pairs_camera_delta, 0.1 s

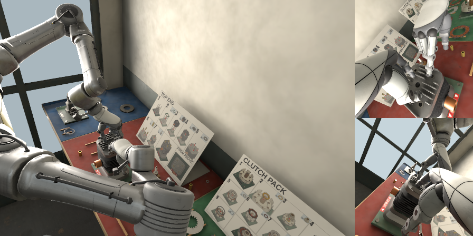R -245 169 978, -31 58 75, -51 -77 39, 74, tips 9 -10 133, 16 113 134, 7 47 81, -11 43 71. L -280 97 1040, -12 81 57, -99 -9 -7, 25, tips 14 -22 134, 16 -78 135, 7 -48 68, -11 -47 60. Base. Camera 1757, 11 -81 -58

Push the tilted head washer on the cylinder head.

R: position x=-1 y=+5 z=+3 rotation rx=+0.1 ry=+0.1 rz=+0.0 grip=-1 thumb thumb_x=+0 thumb_y=+0 thumb_z=+0 index index_x=+0 index_y=+0 index_z=+0 middle middle_x=-1 middle_y=+0 middle_z=+0 ring ring_x=+0 ring_y=+0 ring_z=+0 | L: position x=+0 y=-1 z=-1 rotation rx=+0.1 ry=-0.1 rz=+0.0 grip=-15 thumb thumb_x=+3 thumb_y=-23 thumb_z=-5 index index_x=+3 index_y=+24 index_z=-7 middle middle_x=+0 middle_y=+0 middle_z=+0 ring ring_x=+0 ring_y=+1 ring_z=+0 | base forward=+0 left=+0 turn_left=+0.0
